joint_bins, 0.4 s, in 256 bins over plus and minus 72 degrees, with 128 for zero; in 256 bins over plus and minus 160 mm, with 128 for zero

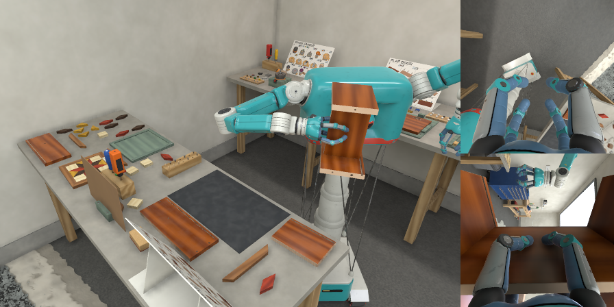R joints 32 71 -19 123 141 -30 -8, 422 -167 447, 28 96 -1, 67 -19 72, 22, tips 0 -17 121, 19 0 121, 0 18 122, -18 0 121. L joints 132 70 -119 119 -57 69 77, 382 242 349, 1 0 -100, 94 35 0, 41, tips 0 28 123, 27 0 123, 0 -27 123, -27 0 123. Torso joints 535. Base. Camera 1395 -536 967, -85 -1 -52, 0 100 -2

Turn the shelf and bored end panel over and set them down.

128 128 128 128 128 128 128 14 128 128 128 128 128 128 128 128 128 128 128 128 128 128 128 128 128 128 128 83 128 128 128 128 128 128 128 128 128 128 128 128 128 128 129 126
